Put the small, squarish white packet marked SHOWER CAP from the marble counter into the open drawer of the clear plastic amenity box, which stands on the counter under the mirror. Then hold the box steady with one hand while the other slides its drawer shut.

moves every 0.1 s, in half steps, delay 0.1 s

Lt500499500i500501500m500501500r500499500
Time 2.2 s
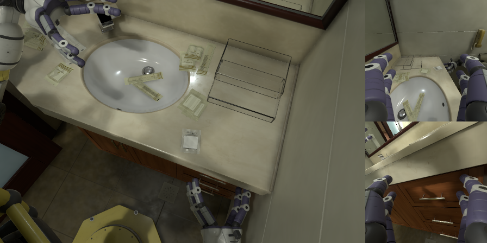C565 R540753289499507600594535498202t529383735i529616735m471616735r471384735e464750117 L430649398592507462461504408202t529617735i529383734m471383734r471617734e305719355

L505496496500498503500t500488500i500512500m500512500r500488500
L511490488503494510500
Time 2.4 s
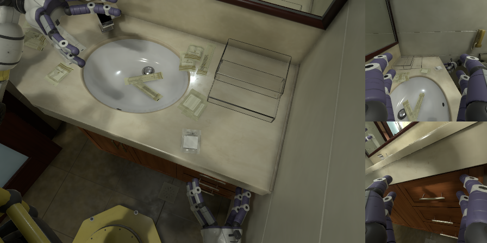C565 R540753289499507600594535498202t529383735i529616735m471616735r471384735e464750116 L430649398592507462461504408202t529616735i529384735m471384735r471616735e305719355

L523482477505490516500t500489500i500511500m500511500r500489500
L531474466505486524500t500494500i500511500m500511500r500489500
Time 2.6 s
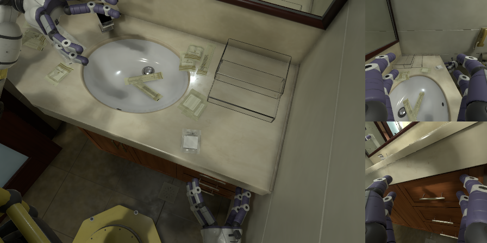C565 R540753290499507600594535498202t529383735i529616735m471616735r471384735e464750116 L432648397593512464464503407185t529606735i529395735m471395735r471605735e303718356

L537472461507482528500t500495500i500511500m500511500r500489500
L500500500500500500500t500495500i500511500m500511500r500489500
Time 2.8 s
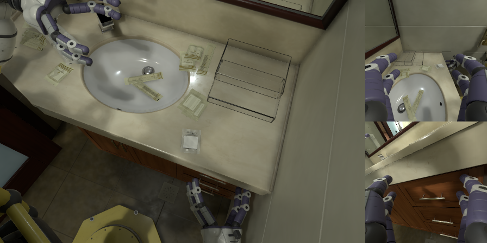C565 R541753289499507600594535498202t529383735i529616735m471616735r471384735e464750117 L435646394593519468467502406176t529602735i529400735m471400735r471600735e300713359

Lt500493500i500511500m500511500r500489500
Lt500492500i500511500m500511500r500489500
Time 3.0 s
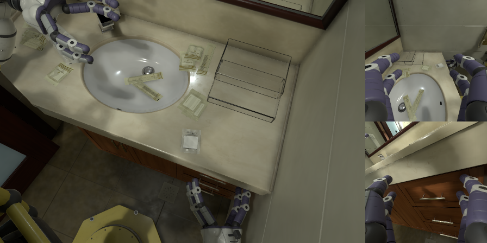C565 R540753290499507600594535498202t529383735i529616735m471616735r471384735e464750116 L435646395593519468467501405166t529598735i529407735m471407735r471593735e299713359

Lt500492500i500511500m500511500r500489500
Lt500492500i500511500m500511500r500489500
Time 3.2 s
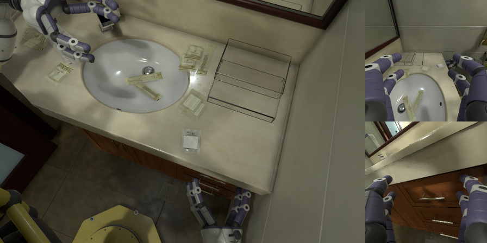C565 R540753289499507600594535498202t529383735i529616735m471616735r471384735e464750117 L435646394593518468467502406153t529593735i529414735m471414735r471586735e300713359

Lt500492500i500512500m500512500r500489500
Lt500491500i500512500m500512500r500488500
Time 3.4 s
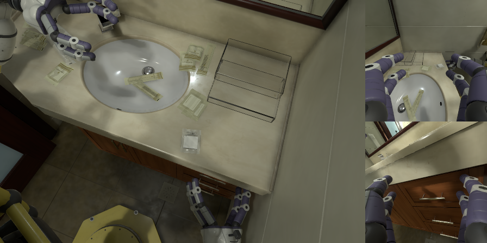C565 R540753290499507600594535498202t529383735i529616735m471616735r471384735e464750117 L435646394593518468467502406142t529588735i529420735m471420735r471580735e300713359

Lt500491500i500512500m500512500r500488500
Lt500490500i500512500m500512500r500488500
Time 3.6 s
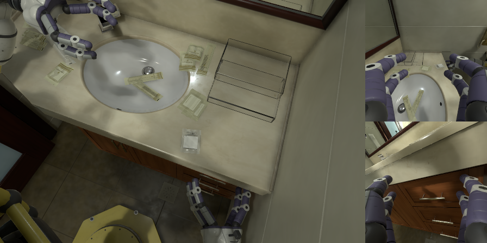C565 R540753290499507600594535498202t529383735i529616735m471616735r471384735e464750116 L435646394593518468467502406129t529582735i529428735m471428735r471573735e300713359

Lt500490500i500511500m500511500r500489500
Lt500490500i500505500m500505500r500495500
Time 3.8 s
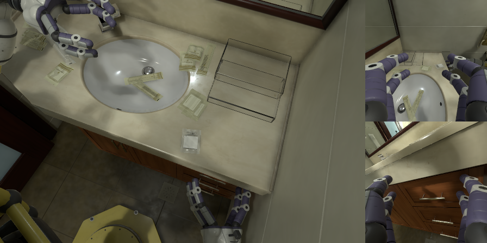C565 R540753289499507600594535498202t529383735i529616735m471616735r471384735e464750117 L435646394593518468467502406116t529576735i529435735m471435735r471565735e300713359

Lt500491500i500504500m500504500r500496500
Lt500489500
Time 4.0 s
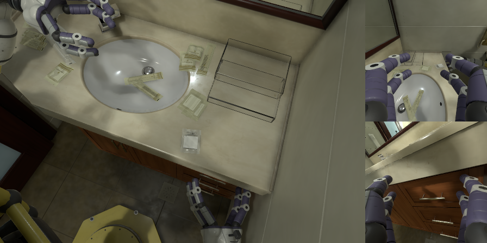C565 R540753290499507600594535498202t529383735i529616735m471616735r471384735e464750116 L435646394593518468467502406106t529570735i529438735m471438735r471562735e300713359

Lt500497499i500507499m500507499r500493499
Lt500499500i500501500m500501500r500499500
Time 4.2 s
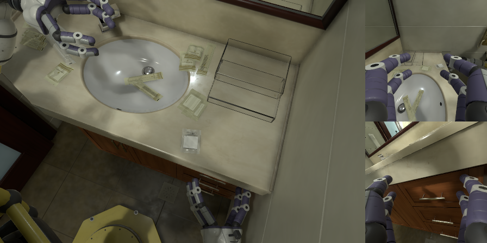C565 R540753290499507600594535498202t529383735i529616735m471616735r471384735e464750116 L435646394593518468467502406098t529564735i529440735m471440735r471561735e300713359

Lt500495499i500507499m500507499r500493499 E503500
Lt500482498i500520497m500520497r500480497 E518498
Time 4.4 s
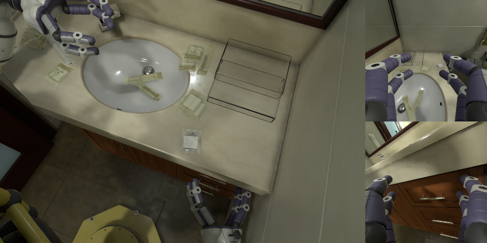C565 R540753290499507600594535498202t529383735i529616735m471616735r471384735e464750116 L435646394593518468467502406096t529565735i529442734m471442734r471558734e300713359

Lt500473495i500534492m500534492r500466492 E545494
Lt500474495i500532492m500532492r500467492 E579490
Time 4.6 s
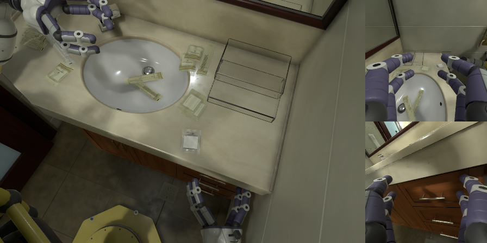C565 R540753290499507600594535498202t529383735i529616735m471616735r471384735e464750116 L435646394593518468467502406074t529553733i529453733m471453733r471547733e300713359

Li500519495m500519495r500480495 E610487
Lt500494499i500506499m500506499r500494499 E633484
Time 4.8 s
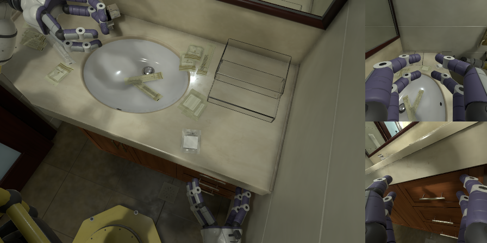C565 R540753290499507600594535498202t529383735i529616735m471616735r471384735e464750116 L435646394593518468467502406035t529536730i529475727m471475727r471525727e300713359

Li500500501m500500501 E643483
E642483
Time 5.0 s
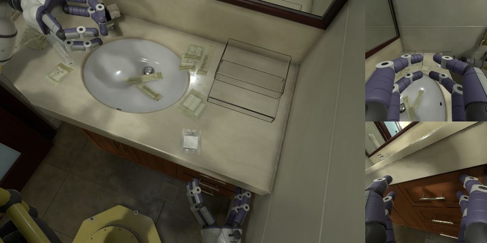C565 R540753290499507600594535498202t529383735i529616735m471616735r471384735e464750116 L435646394593518468467502406029t529532729i529478727m471478727r471522727e300713359

E629485
E605487
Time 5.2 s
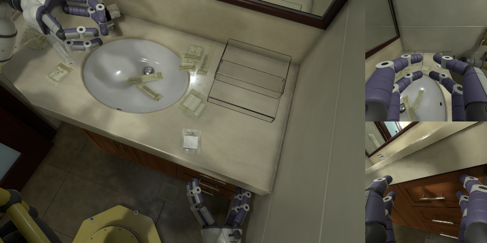C565 R540753290499507600594535498202t529383735i529616735m471616735r471384735e464750117 L435646394593518468467502406030t529533729i529477727m471477727r471522727e300713359

E571491
hold
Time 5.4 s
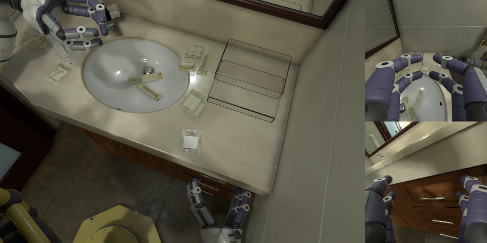C565 R540753290499507600594535498202t529383735i529616735m471616735r471384735e464750117 L435646394593518468467502406030t529533729i529477727m471477727r471522727e300713359

hold
hold
